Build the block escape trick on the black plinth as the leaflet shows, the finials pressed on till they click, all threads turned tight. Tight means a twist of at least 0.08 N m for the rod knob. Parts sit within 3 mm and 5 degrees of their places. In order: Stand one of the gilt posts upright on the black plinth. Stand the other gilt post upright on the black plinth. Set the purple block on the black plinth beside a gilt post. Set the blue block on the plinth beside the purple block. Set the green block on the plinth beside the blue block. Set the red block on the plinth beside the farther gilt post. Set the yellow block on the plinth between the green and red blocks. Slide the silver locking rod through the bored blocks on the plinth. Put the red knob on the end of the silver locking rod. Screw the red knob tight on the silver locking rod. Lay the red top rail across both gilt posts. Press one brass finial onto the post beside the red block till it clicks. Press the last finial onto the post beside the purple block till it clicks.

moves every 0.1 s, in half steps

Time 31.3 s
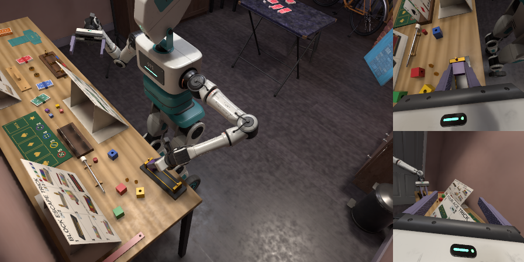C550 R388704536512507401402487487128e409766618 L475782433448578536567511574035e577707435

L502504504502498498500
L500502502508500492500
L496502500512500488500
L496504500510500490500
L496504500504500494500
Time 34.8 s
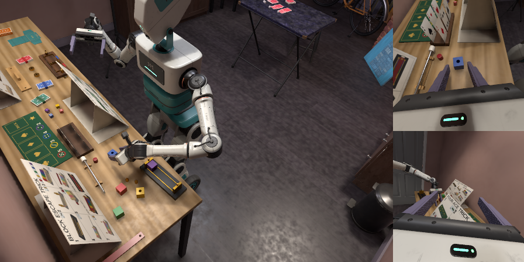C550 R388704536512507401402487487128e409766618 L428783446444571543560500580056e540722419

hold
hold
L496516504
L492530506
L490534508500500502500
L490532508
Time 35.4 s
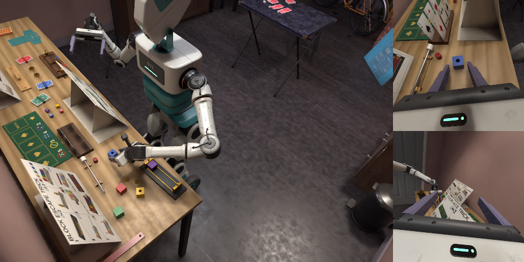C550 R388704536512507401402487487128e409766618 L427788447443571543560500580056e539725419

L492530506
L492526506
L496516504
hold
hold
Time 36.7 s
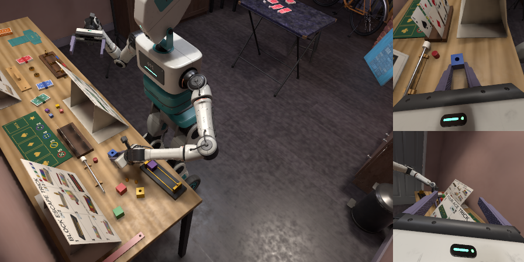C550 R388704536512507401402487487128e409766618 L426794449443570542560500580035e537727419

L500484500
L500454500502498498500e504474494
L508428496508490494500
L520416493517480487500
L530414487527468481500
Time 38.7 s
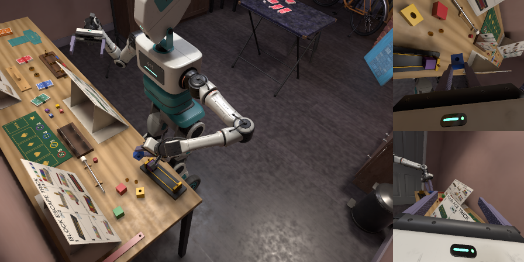C550 R388704536512507401402487487128e409766618 L463760434442570542424435505035e572708431

L543512484537454471500
L543518484537454471500
L543524484537454471500
L543532484537454471500
L543540484537456473500
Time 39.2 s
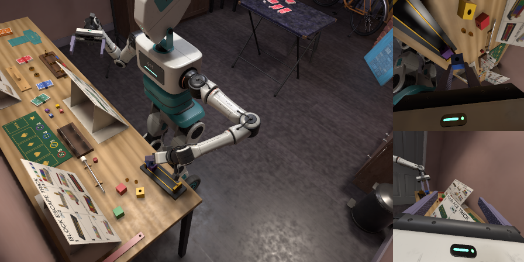C550 R388704536512507401402487487128e409766618 L475766429443571542421465450035e579706437

L541548483535458475500
L532554487527466479500e506504504
L518558493515482487500e498508496
L506544496506492494500e494506492
L502520500e498500496
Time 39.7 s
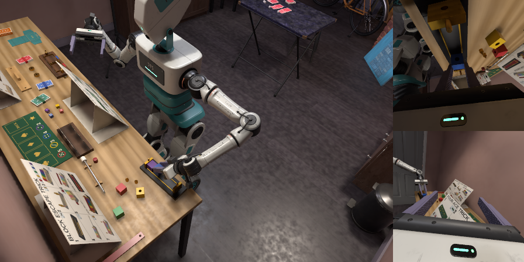C550 R388703536512507401402487487128e409766618 L482780427443570542433490426035e579707437

L500504500e502500498
Le502500500
hold
hold
L498500504498500500500
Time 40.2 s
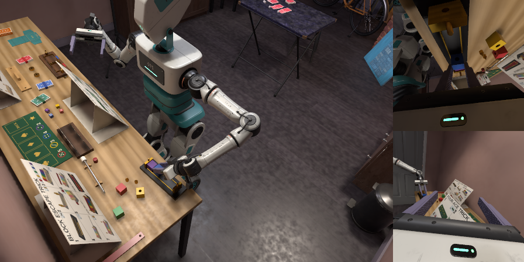C550 R388704536512507401402487487128e409766618 L482780427443571542434490426035e579707437

L494502506496500500500
L496508504
L498512504
L500508504
L502504504502500498500
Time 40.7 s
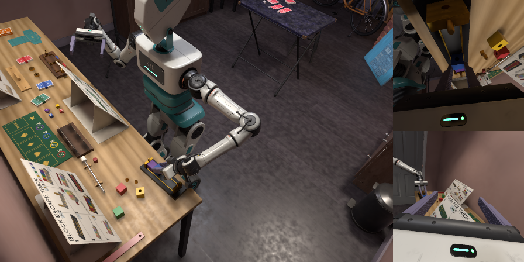C550 R388704536512507401402487487128e409766618 L481782428443571541433489426035e579707437

L500502502508500492500
L496502500512500488500
L496504500510500490500
L496504500506500494500
L496504500
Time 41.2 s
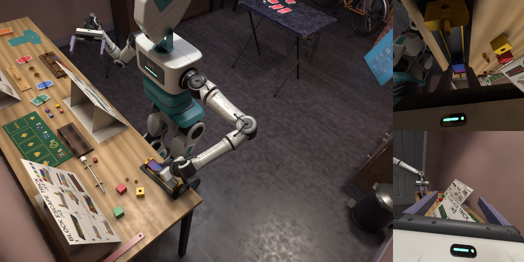C550 R388704536512507401402487487128e409766618 L480783428448572546433499426035e575708434

L498506498
L500502498
hold
hold
hold
hold
L500500500500500500512
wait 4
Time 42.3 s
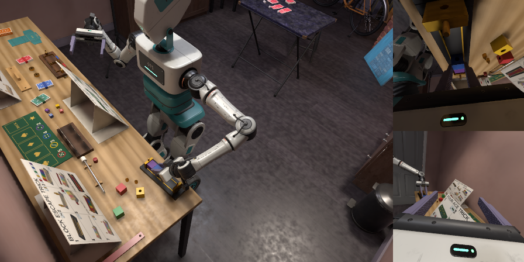C550 R388704536512507401402487487128e409766618 L480783428448572546433500426035e575709433

hold
hold
hold
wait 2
L508470492500500500509
L511444482496502502500
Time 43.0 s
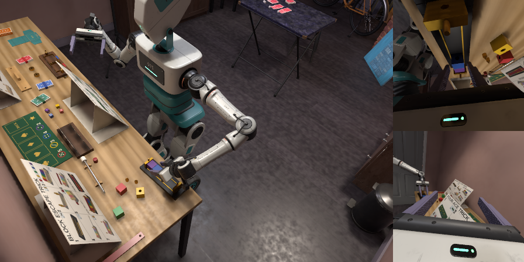C550 R388704536512507401402487487128e409766618 L481781427448572546433500426056e576708434

L497452468478512509500
L478474453459524519500
L466494447449530520500
L460504446445532520500
L458508446443532518500
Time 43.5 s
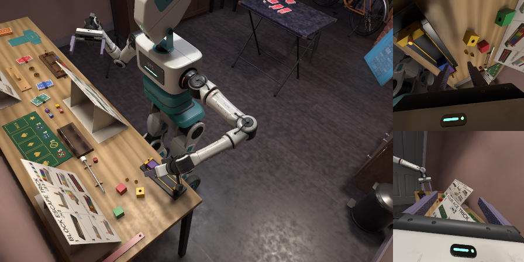C550 R388704536512507401402487487128e409766618 L475774415445578530422465449056e575708433

L458508446443532514500
L460508446444534510500
L460508446442534508500
L460508446442534506500
L460506446444534502500
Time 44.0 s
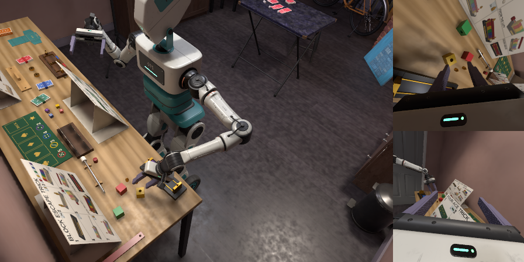C550 R388704536512507401402487487128e409766618 L463777400443582504418443504056e569710429

L462506445442534498500e473502481
L462506447442534496500e473500483
L462504447442534492500e467500481
L462506447444534488500e461506481
L462504445444532486500
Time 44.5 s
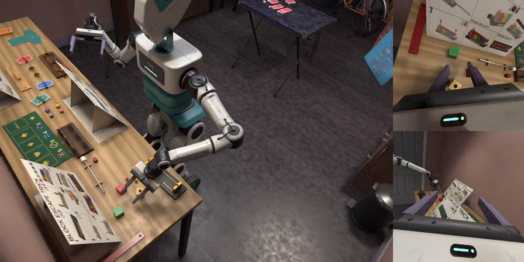C550 R388704536512507401402487487128e409766618 L452778385445581478426465558056e559711424

L464504447447532484500
L470504457453526484500
L477502467464520487500
L487500481480510493500
hold
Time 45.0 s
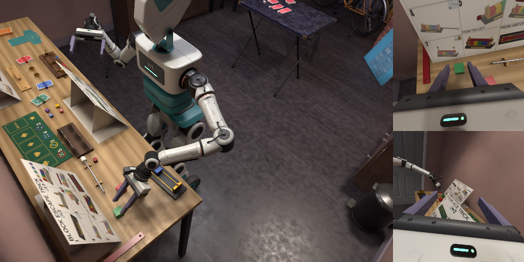C550 R388704536512507401402487487128e409766618 L445779375448576460439500579056e551713420

hold
L502502500500500500500
hold
L500500500
hold
hold
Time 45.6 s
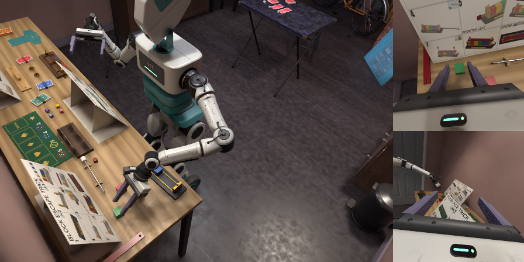C550 R388704536512507401402487487128e409766618 L445779374448576460439500579056e551713420

L496516498
L492530496
L490534494
L492532494
L492530494
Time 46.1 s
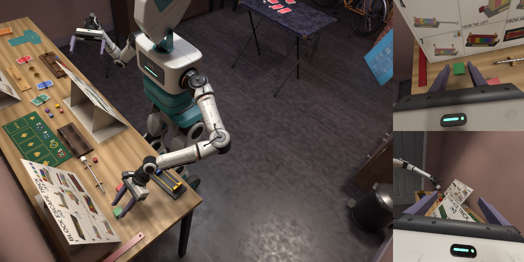C550 R388704536512507401402487487128e409766618 L443786373448576460439500579056e548715420

L494526494
L496516498
hold
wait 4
L500500500500500500460
L500500500500500500460
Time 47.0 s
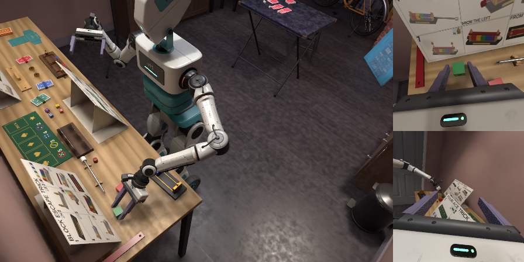C550 R388704536512507401402487487128e409766618 L442789373448576460439500579056e546717419

L500500500500500500460
L500500500500500500460
L500500500500500500490
L500500500500500500490
L500496500500500500490
L500472500
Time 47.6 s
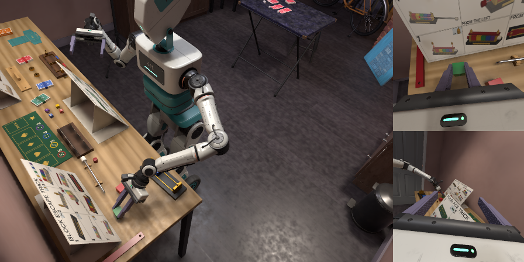C550 R388704536512507401402487487128e409766618 L442789373448576460439500579035e546717419

L502446502500504500500
L511430514502512498500
L527426529502522494500
L540434546500536492500
L552446558500548490500
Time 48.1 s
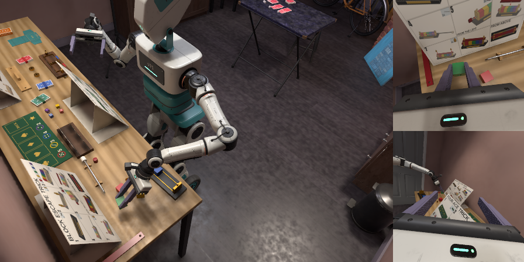C550 R388704536512507401402487487128e409766618 L448772378445578469453502588035e556711422

L562462566500556490500
L565480572500560492500
L567492575502562494500
L569498573502562496500
L569502573500562502500
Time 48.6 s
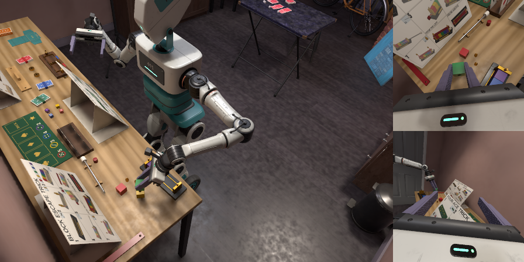C550 R388704536512507401402487487128e409766618 L466766397442581500507505600035e572708431

L569506575500562506500
L571514573500562508500
L570526569500560510500
Re500500500 L562540560502550510500e519504519
L550550550502540510500
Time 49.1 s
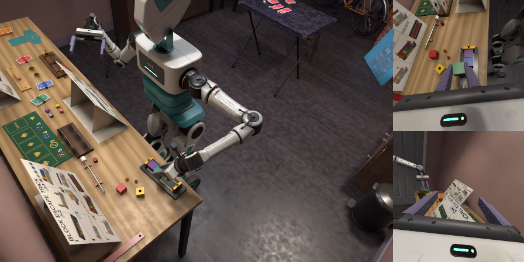C550 R388704536512507401402487487128e409766618 L485771416444577531557509582035e582706440

L529552531500526506500
L515550515500512502500
L506530504
L502512500
hold
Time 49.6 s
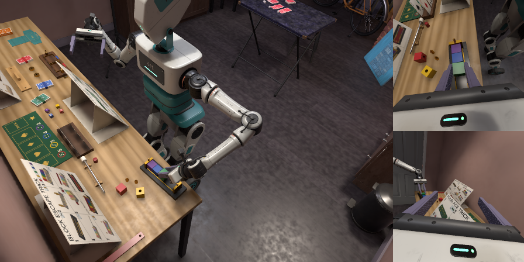C550 R388704536512507401402487487128e409766618 L489781421446575538566511574035e581707439

hold
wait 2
L496500502500500498500
L494504504
L496508504
L498512502
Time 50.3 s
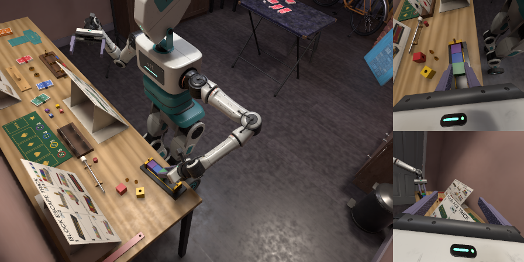C550 R388704536512507401402487487128e409766618 L488782421446576538566510574035e581707439

L500508502
L502504504500500498500
L500502502506500492500
L496502500512500488500
L496504500510500490500
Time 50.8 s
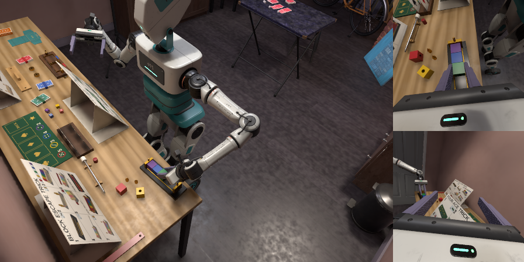C550 R388704536512507401402487487128e409766618 L488784422450576541567503574035e578708436

L496504500506500494500
L498504500
L498506500
hold
L500502498
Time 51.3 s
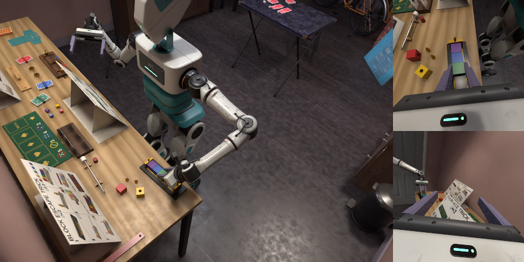C550 R388704536512507401402487487128e409766618 L487785422452576544567500574035e576708434

hold
hold
L500500500500500500512
hold
hold
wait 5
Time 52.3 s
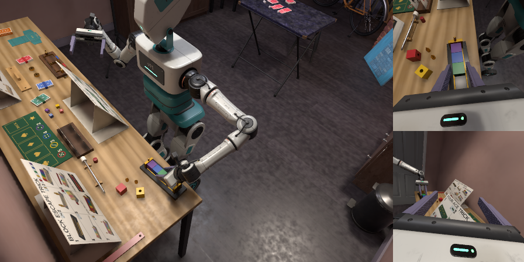C550 R388704536512507401402487487128e409766618 L487785422452576544567500574047e576708434

L506472494498500500497
L508446490496502502500
L486444495486514511500
L460458507473528521500
L439474514463534525500
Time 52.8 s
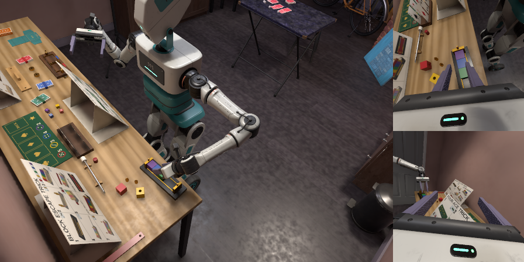C550 R388704536512507401402487487128e409766618 L482773421449577539576518563044e578707436

L429484519459536527500
L429492521459538527500
L429494519457538524500
L429496519455538522500
L427496519455538522500
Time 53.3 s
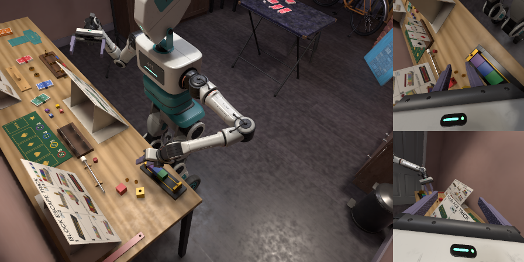C550 R388704536512507401402487487128e409766618 L462771427443578526582554517044e573708431

L429498519455536520500
L429500519455536518500
Re500500500 L429500519453538516500e455500472
L429500519451538516500
L429498519451538514500
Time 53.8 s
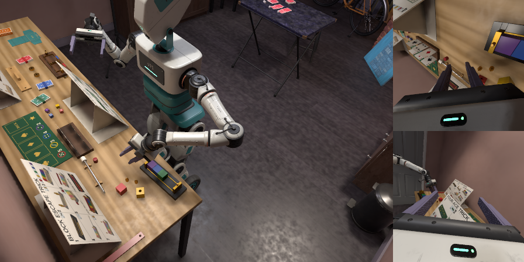C550 R388704536512507401402487487128e409766618 L442771433438577513568562461044e560709424

L431502519452536512500
L429504517452536510500
L429508519452536508500
L429514517450536506500
L431522517448534506500
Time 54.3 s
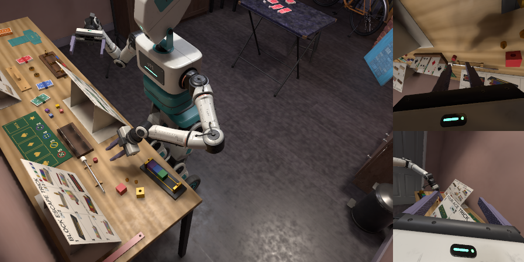C550 R388704536512507401402487487128e409766618 L422773438434575500541536417044e541711417

L431532517448534504500e412514491
L433540518450534502500e412518497
L441536516458528502500e428522501
L458530510468522503500e444518506
L478518503482512501500
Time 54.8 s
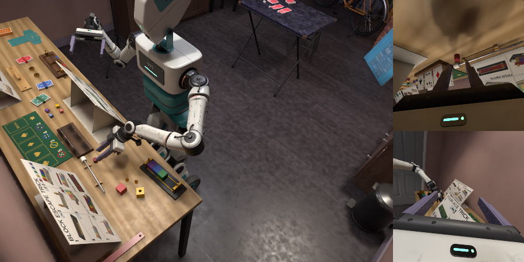C550 R388703536512507401402487487128e409766618 L407782443430571489516501401044e520716417

hold
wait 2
L500500500
hold
hold
L496514502
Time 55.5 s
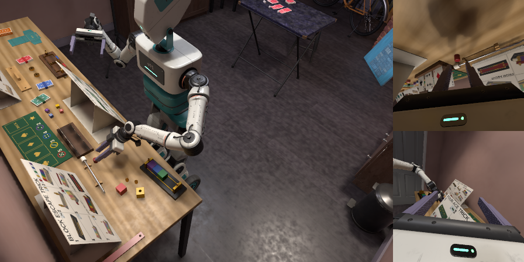C550 R388704536512507401402487487128e409766618 L407783443430571489516500401044e519717417

L490530502
L486534501
L488532500
L490530500
L492526500
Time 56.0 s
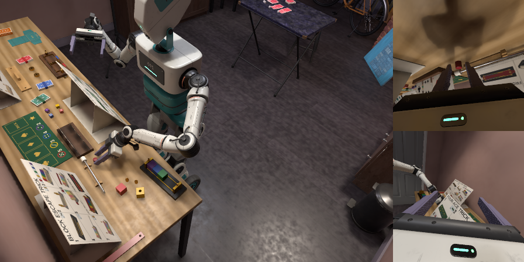C550 R388704536512507401402487487128e409766618 L404792443430571489516500401044e515722418

L494514500
hold
L500500500
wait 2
L500500500500500500460
L500500500500500500460
L500500500500500500460
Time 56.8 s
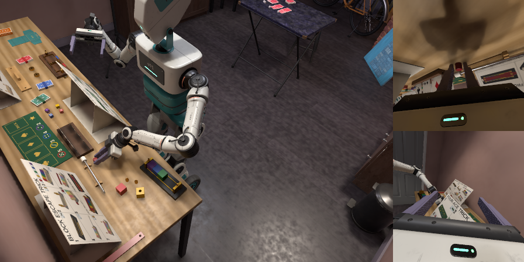C550 R388704536512507401402487487128e409766618 L403793443430571489516500401021e515723418

L500500500500500500470
hold
hold
L500488500
L500464500
L500442500
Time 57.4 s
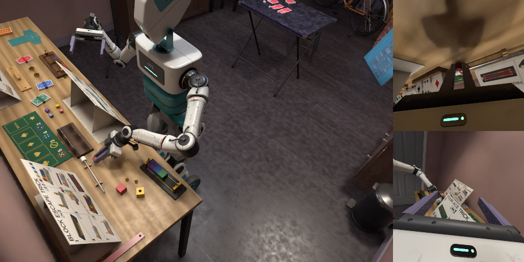C550 R388704536512507401402487487128e409766618 L403790443430571489516501401021e515721418

L500428500
L500422500
L500418500
L500424500
L500438500
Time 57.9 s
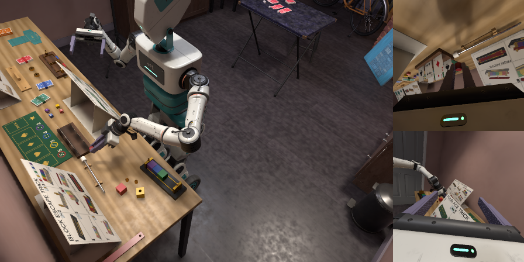C550 R388704536512507401402487487128e409766618 L403768443430571489516500401021e517709416

L498460500
hold
L500498500
hold
hold
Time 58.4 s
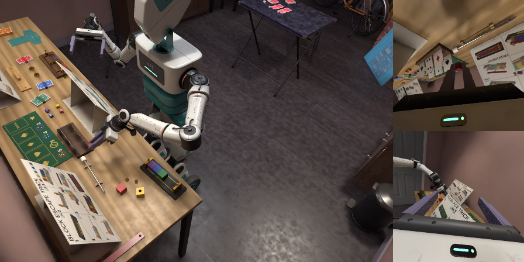C550 R388704536512507401402487487128e409766618 L403763443430571489516500401021e517707416

hold
B499500502
B493500509
B485500519
B476499529
R504498500 L504498500 B468499538
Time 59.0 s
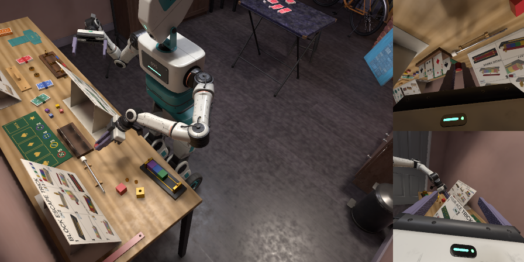C550 R393704535518507402403487482128e410766618 L413763442431571485521500402021e528707422

B461499546
B456498554
L502498500500498500500 B450497561
B445496567
R500500502 B441496571
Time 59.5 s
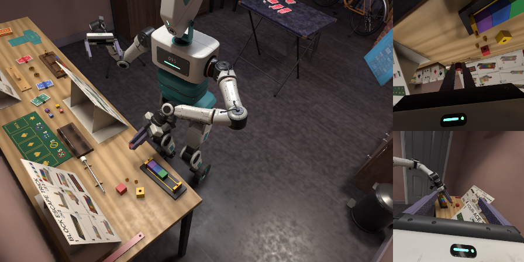C550 R415704532538507408409487461128e414766617 L455763446436571470543501410021e572707451

R500500500 B439496575
B437496577
B436495578
L500500502 B436495578
B437495577
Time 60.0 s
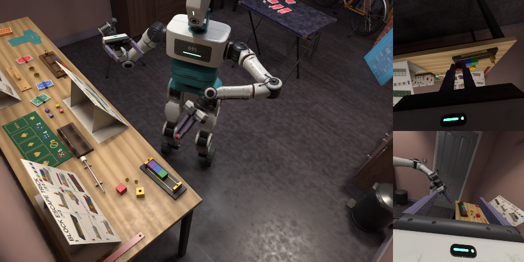C550 R445703536564507423424487436128e419766617 L509763466447571453567501426021e619707505

B439496575
B442496571
B446497566
B451497559
B457498552
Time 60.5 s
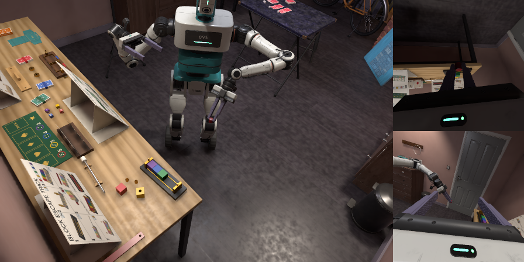C550 R470703548582507443444487418128e423766618 L550763497462571440584501446021e645707563

B464498545
R498500500 L498502498 B471499537
B478500527
B485500517
R498502498 L498500498 B493500508
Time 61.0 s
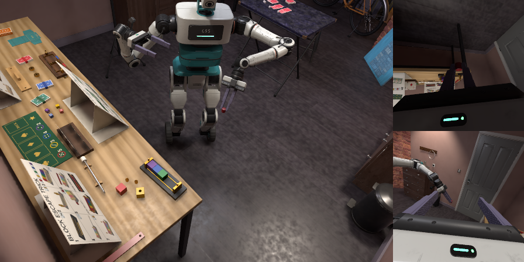C550 R480703555588507454455487412128e425766620 L566763515470571436591500458021e652707593

B503500507
B514500515
L500504496500502500500 B524501528
R504500496 L502504498 B533501540
L504502500 B542502550
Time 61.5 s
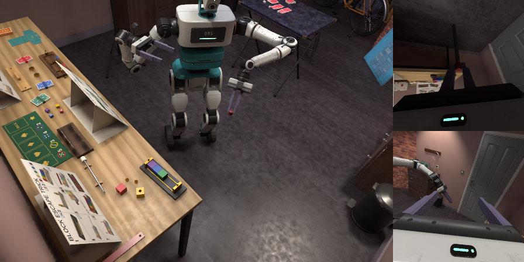C550 R489703542592507461462487408128e429766602 L578763509475571434594500465021e658707594

B549503559
L502502498 B555504566
B559504572
L502500500 B562504574
R502500500 B562504575
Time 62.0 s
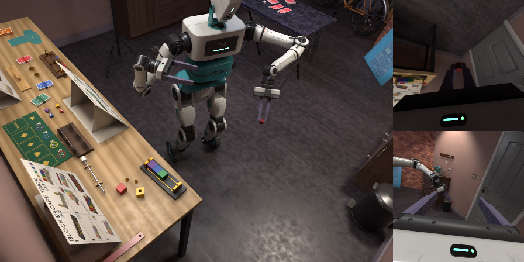C550 R526703505599507486487487402128e453766547 L621763495493571430599500490021e676707598

R502500500 L502500500500498500500 B560504573
B557504569
B552503563
L498500500 B546503555
B538502545
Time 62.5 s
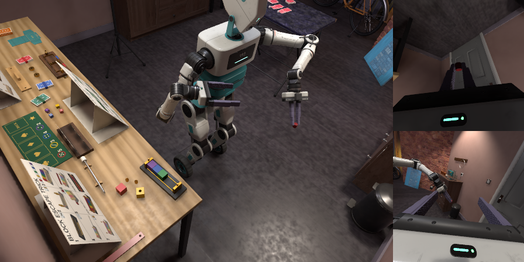C550 R572704478599507512512487402128e489766501 L665763493511571430599500516021e692707607

B528501535
R496500502 B518500523
L496496500 B508500510
R494498500 B503500499
B504500491
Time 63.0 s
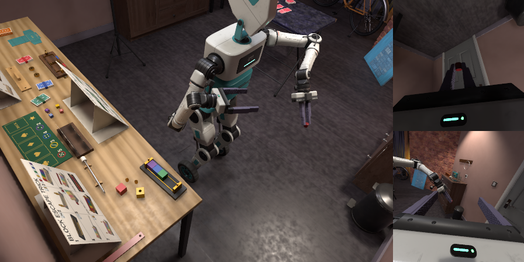C550 R585703473598507519519487403128e502766489 L678763494516571431597500523021e697707609

R500500500 B509500484
B515499477
R500502498 L500502498500502500500 B519499470
B522499463
B526499457
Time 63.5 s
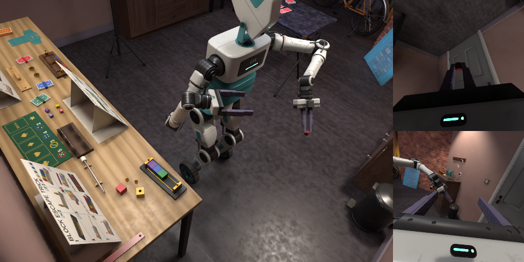C550 R580704466599507509509487401128e499766490 L674763478509571430599500513021e704707590

L500502498 B529499452
B532499446
L498500500 B535498440
R498500500 Le498492498 B538498435
B541497431
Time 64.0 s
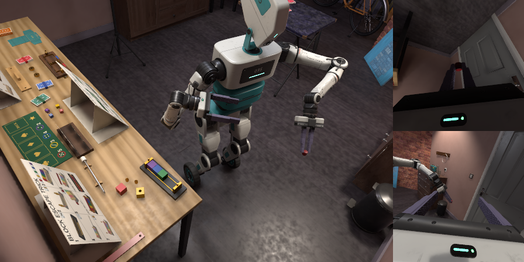C550 R567704452599507487488487402128e493766493 L661763443494571429600500491021e715706546

L500500498 B543497428
B544497425
B545497422
L498498500 B547496420
B548496419
